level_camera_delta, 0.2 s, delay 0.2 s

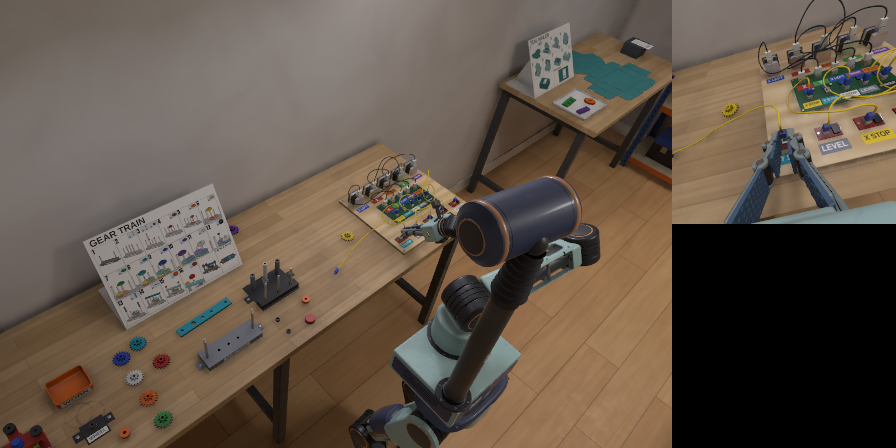R 383 1309 1294, -48 70 53, 74 -1 67, 11. Base. Camera 1384, 7 71 70, 100 -9 0

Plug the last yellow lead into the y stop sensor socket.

R502503502500500500489
